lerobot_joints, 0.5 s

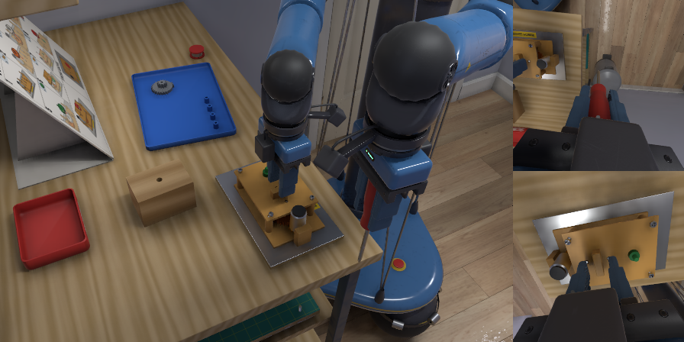R joints -11 7 92 0 -99 55, 473 -142 90, 0 0 -100, -69 -72 0, 30. L joints -20 38 70 0 -108 150, 613 20 236, 0 0 -100, 77 64 0, 27. Torso joints 841. Base. Camera 1045 14 723, -66 -23 -72, -34 94 0
{"right_j1.pos": -10.7, "right_j2.pos": 6.7, "right_j3.pos": 92.4, "right_j4.pos": -0.1, "right_j5.pos": -99.1, "right_j6.pos": 54.5, "right_grip.pos": 32, "left_j1.pos": -20.1, "left_j2.pos": 38.2, "left_j3.pos": 70.4, "left_j4.pos": 0.1, "left_j5.pos": -108.3, "left_j6.pos": 149.7, "left_grip.pos": 28, "t1.pos": 841.0, "forward.pos": 0.0, "left.pos": 0.0, "turn_left.pos": 0.0}

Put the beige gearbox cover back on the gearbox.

{"right_j1.pos": 1.9, "right_j2.pos": -3.5, "right_j3.pos": 106.0, "right_j4.pos": -0.1, "right_j5.pos": -102.6, "right_j6.pos": 41.9, "right_grip.pos": 32, "left_j1.pos": -29.9, "left_j2.pos": 37.1, "left_j3.pos": 70.4, "left_j4.pos": 0.1, "left_j5.pos": -107.2, "left_j6.pos": 159.0, "left_grip.pos": 0, "t1.pos": 841.0, "forward.pos": 0.0, "left.pos": 0.0, "turn_left.pos": 0.0}
